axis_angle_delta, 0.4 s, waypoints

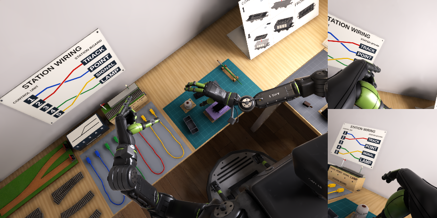R 500 44 848, 54 59 -60, 63 19 75, 96, tips 15 -12 123, 24 105 124, 6 106 125, -10 40 67, -21 39 60. L 452 263 1144, 33 -86 -39, -94 -31 -13, 72, tips 15 12 123, 15 -106 124, 6 -44 74, -10 -40 67, -21 -39 60. Base. Camera 151 237 1825, 36 -4 -93, -51 -84 -16

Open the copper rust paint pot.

right position: 0.0 0.0 0.0; thumb: 0.0 0.0 0.0; index: 0.0 0.0 0.0; middle: -0.1 0.0 0.0; ring: 0.0 0.0 0.0; little: 0.0 0.0 0.0
left position: 5.7 -9.7 -10.8; rotation: 0.33 0.14 -0.93 18.0; gripper: 7.2; thumb: 0.0 0.0 0.0; index: 0.0 0.0 0.0; middle: 0.0 0.1 0.0; ring: 0.0 0.0 0.0; little: 0.0 0.0 0.0
base: 0.0 0.0 0.0
